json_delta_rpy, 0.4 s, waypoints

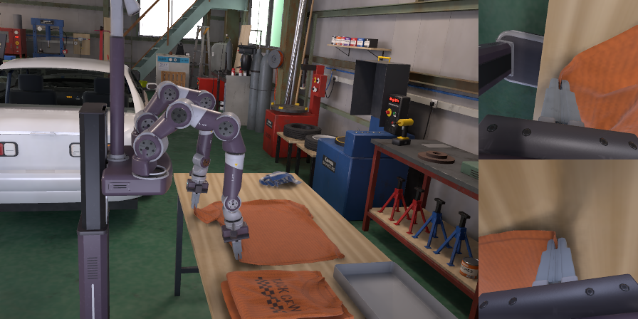R 385 -276 859, 18 0 -98, -98 6 -18, 3. L 286 206 868, -11 0 -99, 99 1 -11, 3. Base. Camera -19 -1736 1654, 24 93 -27, 97 -23 7

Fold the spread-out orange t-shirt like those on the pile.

{"right": {"position": {"x": -4.6, "y": -12.9, "z": -5.4}, "rotation": {"roll": -0.1, "pitch": 0.4, "yaw": 2.8}, "grip": 0.00}, "left": {"position": {"x": -26.8, "y": 10.4, "z": -7.4}, "rotation": {"roll": -0.9, "pitch": 1.4, "yaw": -5.0}, "grip": 0.01}, "base": {"forward": 0.1, "left": -0.2, "turn_left": 0.0}}
